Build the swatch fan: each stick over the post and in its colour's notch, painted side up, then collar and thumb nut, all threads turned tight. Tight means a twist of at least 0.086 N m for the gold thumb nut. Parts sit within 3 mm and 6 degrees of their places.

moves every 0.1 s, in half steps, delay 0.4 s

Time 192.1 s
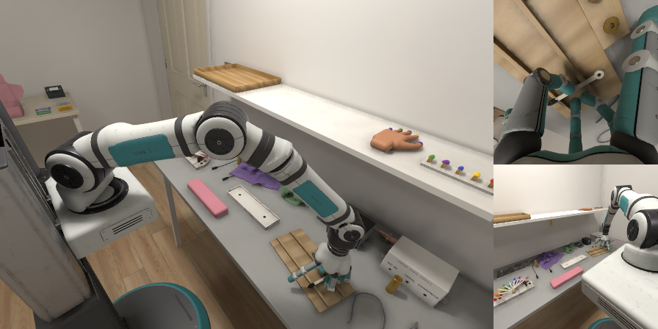C534 R571678355500600500545500411014t500485633i611464631m509512633r491512633l388463629e490554361

Rt500502500m498498499r501499500
Rt500505500m496496499r503496500
hold
Rt500505500m497496500r503496500
Rt500505500m497496500r504496499
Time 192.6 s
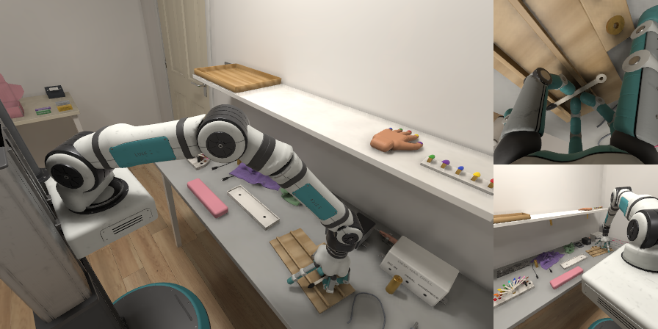C534 R571679355500600500545500411014t500485633i611464631m509512633r491512633l388463629e491554361

Rt500501499m499499499r501499498
R497498499t500502497i500501500m499498497r502498497l503501503
R497492499i498501501l504501504
R497484499t500502498i498501502l505502504
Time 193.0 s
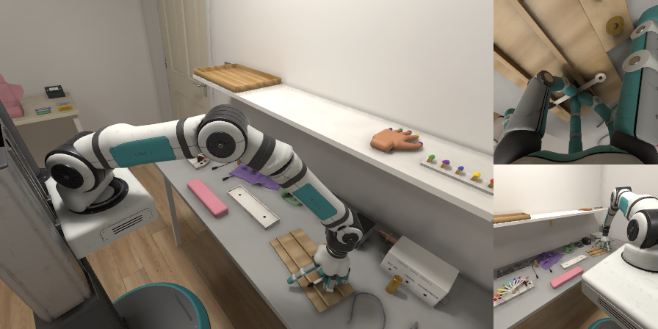C534 R571679355500600500545500411006t500489634i611464631m506509634r493509634l388463629e491554361

R497478499l505502504
R497478499i501500499
R498478501l503501503
R498480501
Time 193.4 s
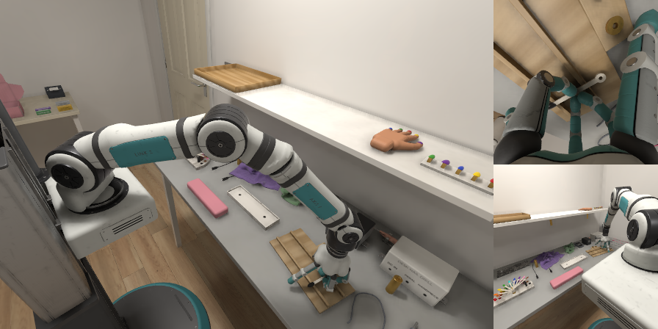C534 R571678355500600500545500411006t500489633i607465634m507509633r493509633l391464632e490553361

R498486501i498500501
Ri497501502l500500499
Ri496501503l498499498
R497498499l499499499
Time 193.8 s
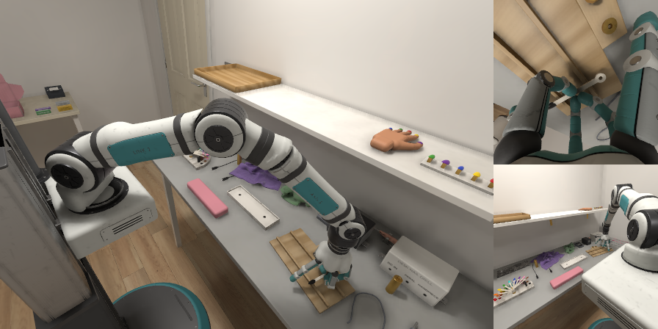C534 R571674355500600500545500411006t500489633i608465634m507509633r493509633l394466636e489550361

R496494500l501500501
R493478504500498500500
R487460513499496498500l502501501
R471448536499492491500
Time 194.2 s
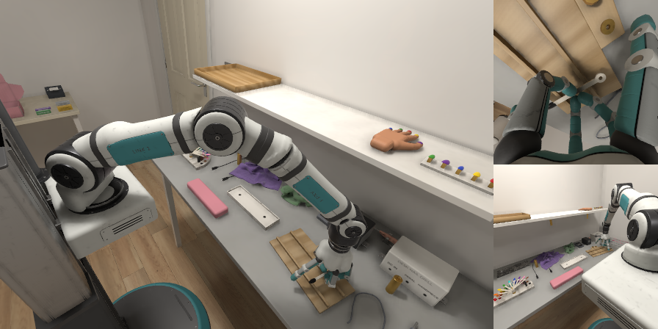C534 R571673355500600500545500411006t500489633i604466636m507509633r493509633l394465635e489550361

R451442557499486484500
R440438569499482477500
R436440574499480472500
R433446577499478472500
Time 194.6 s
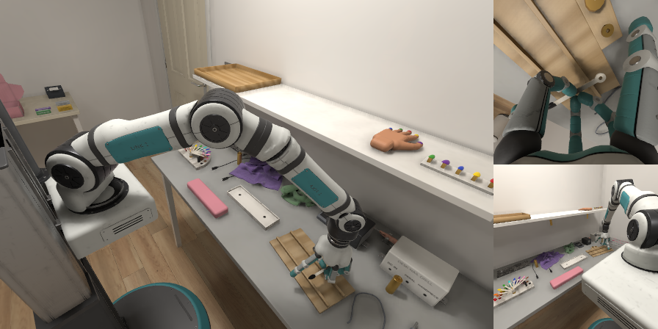C534 R568667358503600500548499412006t500489633i604466637m507509633r493509633l397466637e486541363

R429454579500476474500
R429462581501476480500
R428470584500474488500
R429480586498472497500
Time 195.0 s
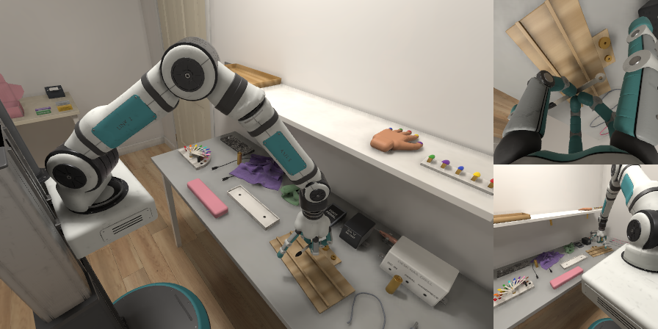C534 R558655372520598500558489419006t500489633i604466637m507509633r493509633l396466636e475524369

R429488586498470501500
R429494586498470501500
R427496587498468501500
R429498589498466501500
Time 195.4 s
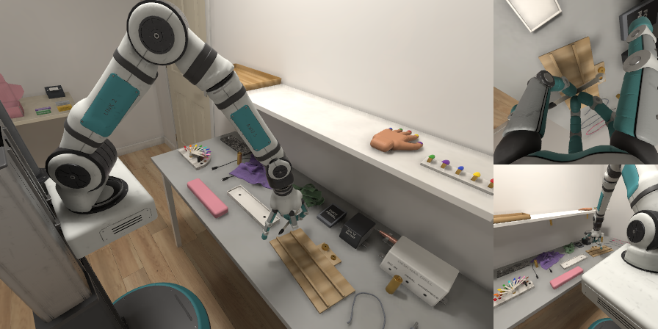C534 R541647393532595505572479434006t500489633i604466637m507509633r493509633l396466636e458509378

R430498588498466501500
R429500586497468502500
R427498587498466501500
R427498587498466501500
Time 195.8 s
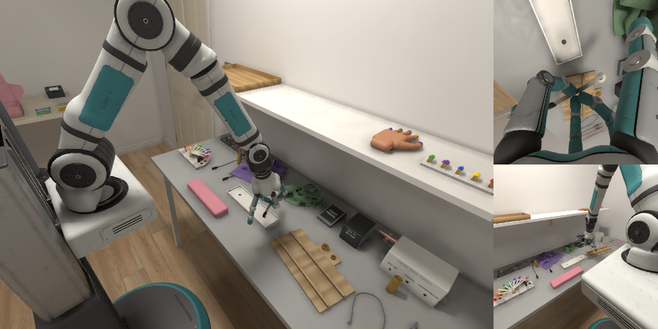C534 R526647412530595511586478453006t500489633i604466637m507509633r493509633l396466636e451505384

R429498586499466498500
R430500588499464498500
R430498588500464500500
R430498588500466500500
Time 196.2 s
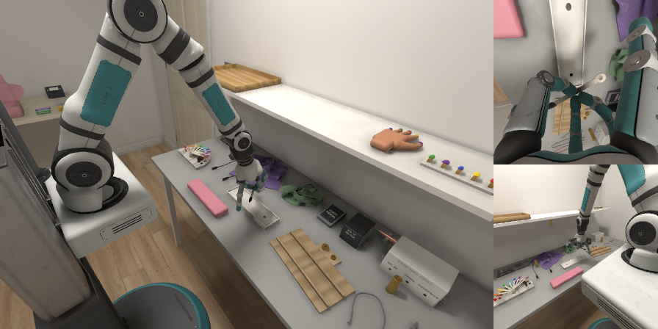C534 R510647431526595515595478477006t500489633i604466637m507509633r493509633l396466636e444503391

R429498586499466498500
R429498586499466498500
R429498586500466500500
R429498586502468499500
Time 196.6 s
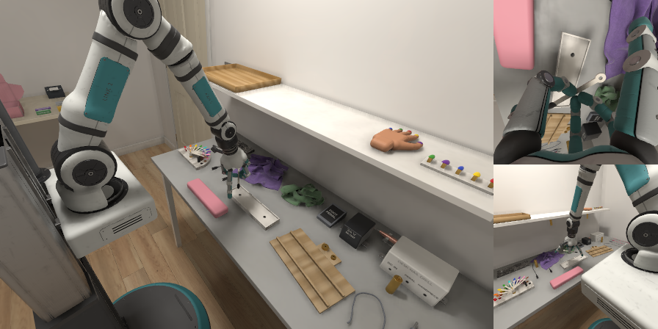C534 R495647450523595520597477502006t500489633i604466637m507509633r493509633l396466636e439503398

R430498588502468499500
R429500586502468499500
R431504585502470499500
R431510585496472500500
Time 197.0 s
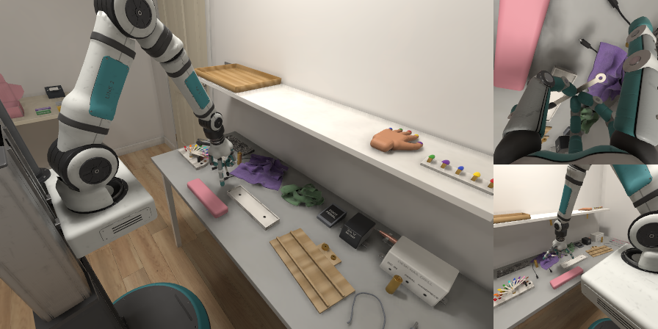C534 R480647470519595524593475526006t500489633i604466637m507509633r493509633l396466636e433504406

R431516585491472504500
R434522585483474506500
R435528584477476508500
R435534584475478509500
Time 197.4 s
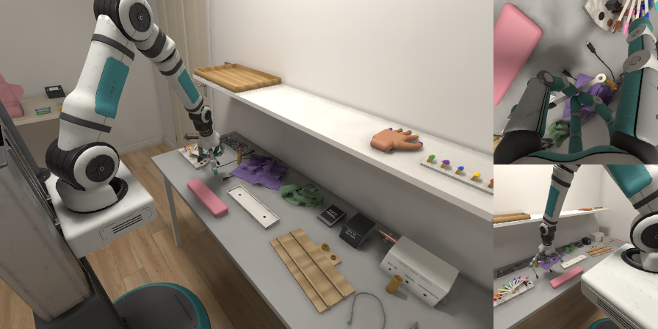C534 R465648489514595526585475547006t500489633i604466637m507509633r493509633l396466636e429508415

R438540580475480509500
R442542573478482507500
R451540560484486505500
R465534539492490503500
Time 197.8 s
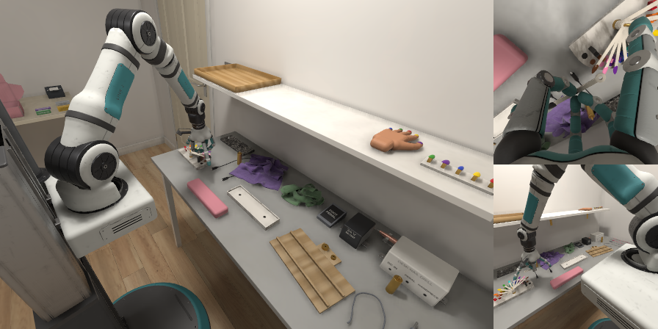C534 R450655508505599512575488565006t500489633i604466637m507509633r493509633l396466636e426520431

R481526519498494501500
R494512506
R500502500
hold
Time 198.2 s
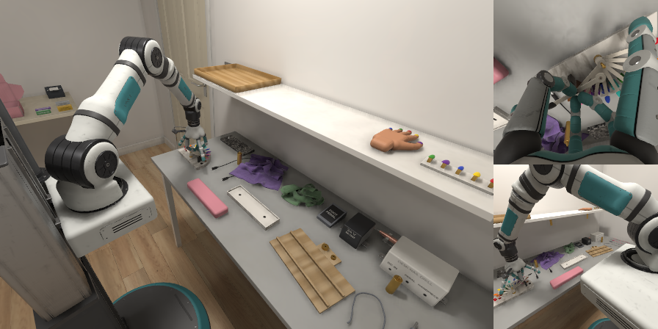C534 R439664521501600499568500573006t500489633i604466637m507509633r493509633l396466636e422536444

R501498497
hold
hold
R501498494
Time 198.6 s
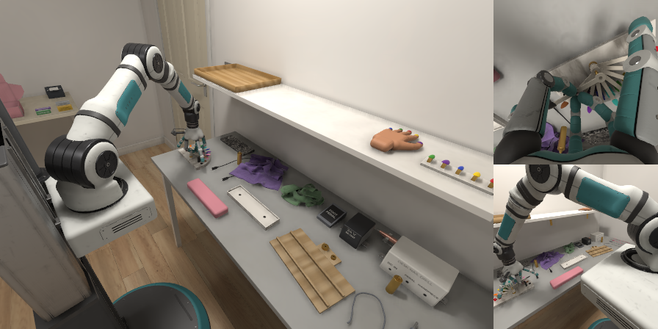C534 R439666522500600499567500574006t500489633i604466637m507509633r493509633l396466636e422538445

R503498493
hold
hold
hold
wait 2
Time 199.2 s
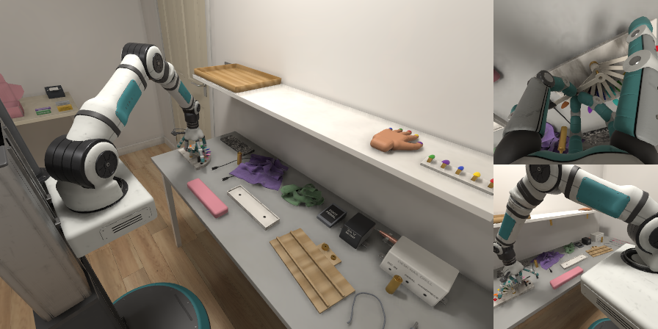C534 R439666521500600499567500574006t500489633i604466637m507509633r493509633l396466636e422538445

hold
R501500497
R501502497
R501502497
R499502498
R499502498
hold
R501500497
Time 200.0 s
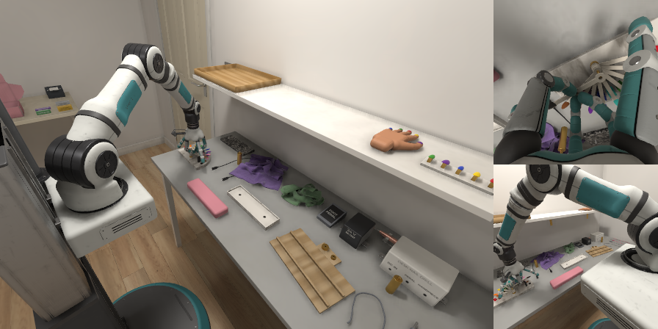C534 R439667521500600499567500574006t500489633i604466637m507509633r493509633l396466636e422538445

hold
hold
hold
hold
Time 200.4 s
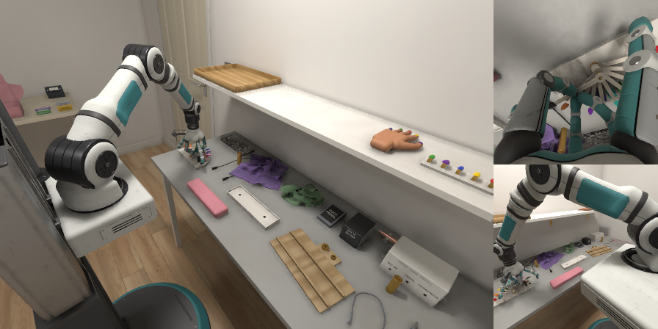C534 R439667522500600499567500574006t500489633i604466637m507509633r493509633l396466636e422539445

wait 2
R500506496502500496500
R498512497506500494500
R498514497
R499514498503500498500
hold
R501502497502500499500
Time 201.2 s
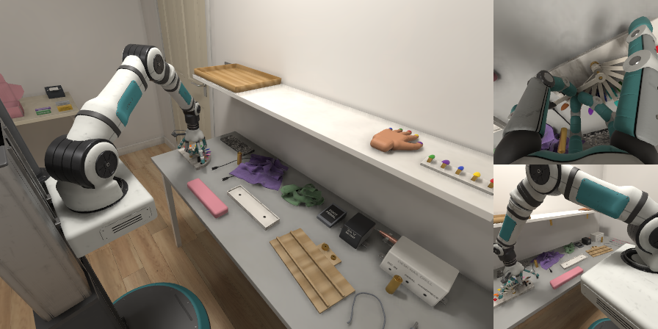C534 R439669521502600500567498574006t500489633i604466637m507509633r493509633l396466636e422539445

hold
hold
Rt500502499m499499499
Rt500501500r500499500
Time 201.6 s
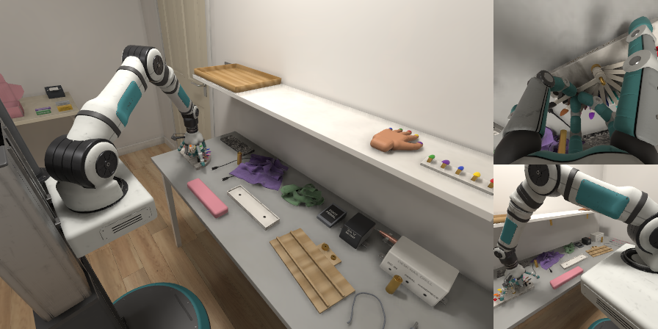C534 R439671522504600502567496574006t500489633i604466637m507509633r493509633l396466636e422540446

Rt500499500m500501500r500501500
Rm501501500
Rt500498500r499501500
Rt500497500i504499497m502503500r498503500l496499497
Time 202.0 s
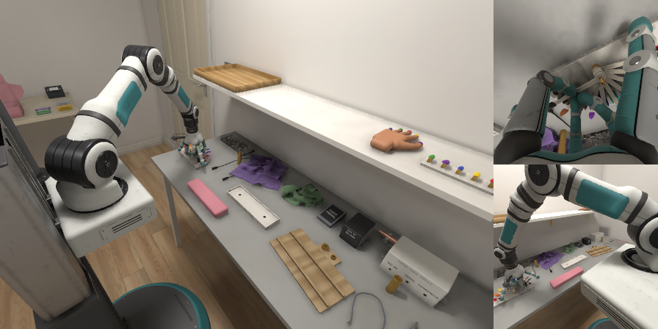C534 R439672521504600503567495574006t500489633i604466637m507509633r493509633l396466636e422540446

Ri507498495l493498495
Ri507497494m501502500l493498495
Ri506498495l495498496
Rl497499497
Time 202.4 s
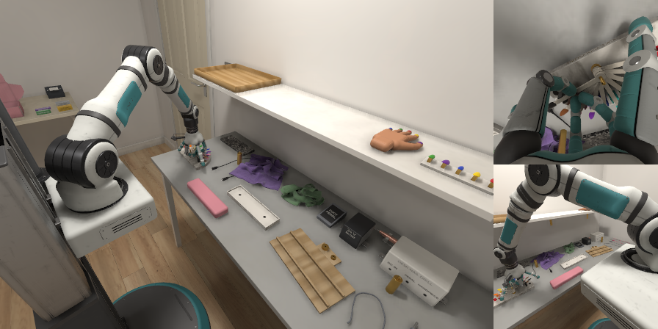C534 R439672521504600503567495574009t500487633i604466637m508510633r492510633l396466636e422540446

hold
Ri501500499r500500499
Rl497499497
R500494496t500499500m500501500r500501500
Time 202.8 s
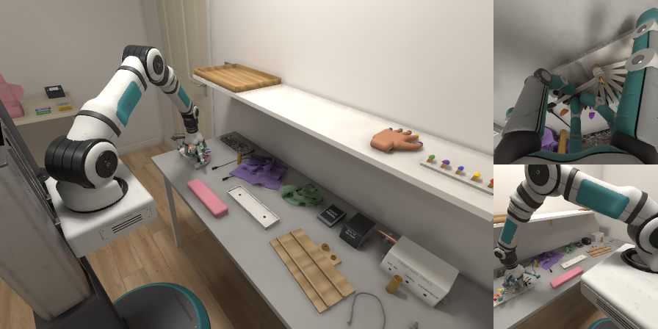C534 R439672521504600503567495574014t500485633i612464630m509512633r491512633l389464630e422540446

R503480491t500495500m502504500r498504500
R514462484502502499500t500492500i502499498m505507500r496507500
R534448464509506499500m504506500r496506500
R551444443513510499500
R564442430519512497500i501500499
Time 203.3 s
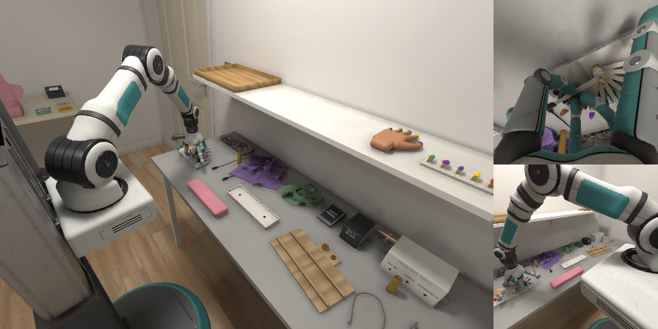C534 R439671521504600503567496574014t500485633i611464631m509512633r491512633l389464631e422538445

R567444426523514495500
R569450422525516494500
R571456421523516492500
R575466421517518494500i502499498
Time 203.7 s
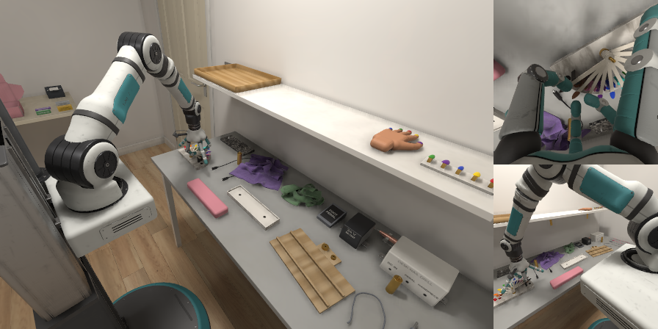C534 R447660513505599510571489570029t500477633i613463629m513518633r487518633l388464630e426524434

R577472420508518495500
R577482420502520496500i502499498
R579488419499520498500
R579494419500520500500
